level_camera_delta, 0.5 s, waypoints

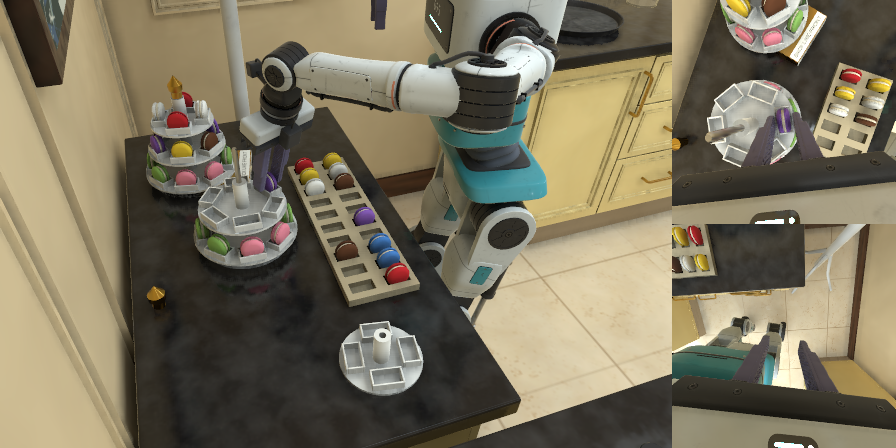R 98 458 1316, 0 100 0, -10 0 99, 50. L -133 591 844, -22 95 21, 70 0 72, 31. Base. Camera 707, 0 64 77, 100 1 0

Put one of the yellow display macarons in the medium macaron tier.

R500500500 L524462540500476500500
